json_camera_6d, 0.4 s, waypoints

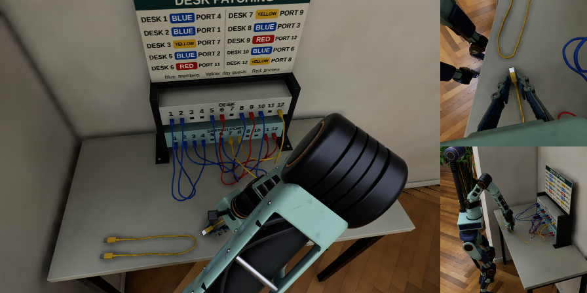R -23 254 821, -43 52 74, -54 -81 25, 23. Base. Camera 820, 2 -64 -77
{"arm": {"position": [-0.023, 0.254, 0.821], "rotation": [-0.722, 0.293, -0.627, -0.539, -0.806, 0.245], "gripper": 0.023}, "base": [0.000, 0.000, 0.000]}

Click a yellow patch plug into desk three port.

{"arm": {"position": [-0.023, 0.254, 0.822], "rotation": [-0.717, 0.297, -0.631, -0.532, -0.817, 0.221], "gripper": 0.000}, "base": [0.000, 0.000, 0.000]}
